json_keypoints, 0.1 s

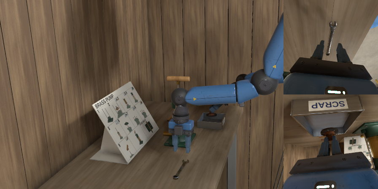R 492 -253 867, 70 12 -70, -17 99 0, 13. L 519 276 868, 1 -1 -100, -100 3 -1, 42. Base. Camera 141 1584 1497, 37 -89 -27, -93 -37 -6
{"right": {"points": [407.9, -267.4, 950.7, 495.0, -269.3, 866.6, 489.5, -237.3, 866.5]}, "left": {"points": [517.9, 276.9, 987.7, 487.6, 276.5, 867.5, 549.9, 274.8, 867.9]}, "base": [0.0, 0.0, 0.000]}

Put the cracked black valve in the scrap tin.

{"right": {"points": [408.0, -267.4, 927.4, 494.0, -263.1, 843.3, 490.7, -243.4, 843.2]}}
